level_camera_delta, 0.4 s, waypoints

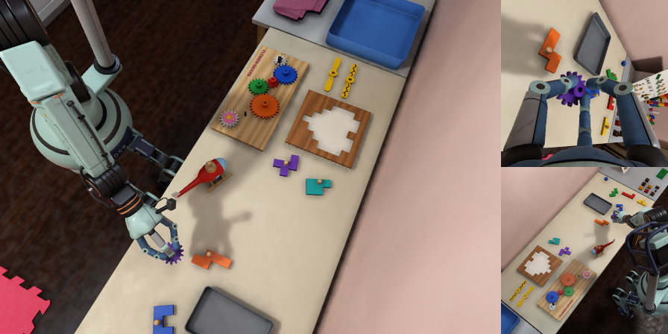R -198 839 110, 53 61 -59, -44 -40 -80, 18, tips 0 -20 146, 10 6 143, -17 10 146. Base. Camera 982, 1 92 39, 100 -2 0

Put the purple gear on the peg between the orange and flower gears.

R599495611500467499485t500506498i500500500m505494497 B500500500
